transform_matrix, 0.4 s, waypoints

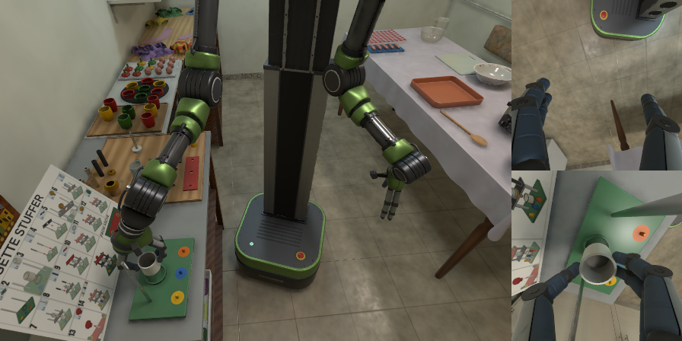R 638 -267 104, -1 2 -100, -76 65 2, 42, tips 0 -29 145, 12 30 146, -12 29 147. L 171 390 24, 0 0 -100, -100 0 0, 126, tips 0 75 145, 12 -74 147, -12 -74 147. Base. Camera 908 130 809, -68 -21 -70, -27 96 -2
right matrix: -0.649 -0.761 -0.011 0.638 -0.761 0.649 0.015 -0.267 -0.005 0.018 -1.000 0.104; gripper: 0.042; thumb: 0.000 -0.029 0.145; index: 0.012 0.030 0.146; middle: -0.012 0.029 0.147
left matrix: 0.003 -1.000 0.001 0.171 -1.000 -0.003 -0.002 0.390 0.002 -0.001 -1.000 0.024; gripper: 0.126; thumb: 0.000 0.075 0.145; index: 0.012 -0.074 0.147; middle: -0.012 -0.074 0.147
base: 0.000 0.000 0.000

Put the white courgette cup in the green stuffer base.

right matrix: -0.649 -0.761 -0.004 0.637 -0.761 0.649 0.018 -0.268 -0.011 0.015 -1.000 0.082; gripper: 0.027; thumb: 0.000 -0.013 0.140; index: 0.012 0.016 0.143; middle: -0.012 0.016 0.143
